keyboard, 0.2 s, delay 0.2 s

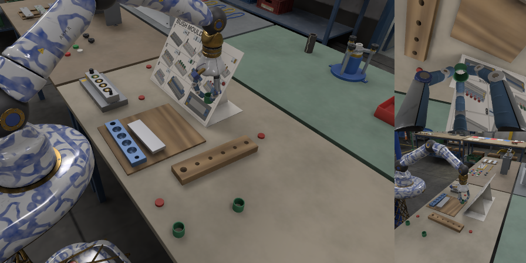R 60 551 851, 1 100 2, -45 -1 89, 26, tips 0 -21 146, 20 11 146, -17 10 146. Base. Camera 707, 2 64 76, 100 -3 0

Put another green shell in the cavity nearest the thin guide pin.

> a46 f5 w10 e5 x15
